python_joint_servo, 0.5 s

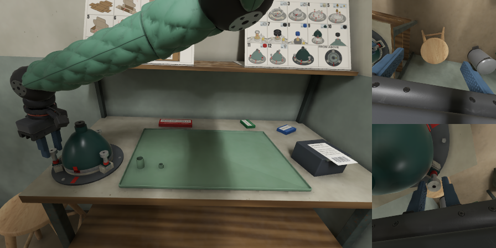R joints 69 10 -106 85 69 -62 5, 691 184 81, 3 13 -99, -97 23 0, 30. L joints 19 70 -30 124 69 -93 42, 571 438 296, 0 0 -100, 0 100 0, 110. Torso joints 931. Base. Camera 256 -224 401, 90 -1 -44, 1 -100 3
right.servo_j([1.206, 0.173, -1.848, 1.477, 1.199, -1.080, 0.085])
right.gripper.move(0.030)
left.servo_j([0.340, 1.216, -0.528, 2.168, 1.196, -1.622, 0.736])
left.gripper.move(0.110)
torso.move(0.931)
base.move(0.000, 0.000, 0.000)

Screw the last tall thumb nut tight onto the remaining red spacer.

right.servo_j([1.271, 0.117, -1.919, 1.411, 1.384, -1.110, -1.011])
left.servo_j([0.340, 1.217, -0.527, 2.169, 1.198, -1.622, 0.737])
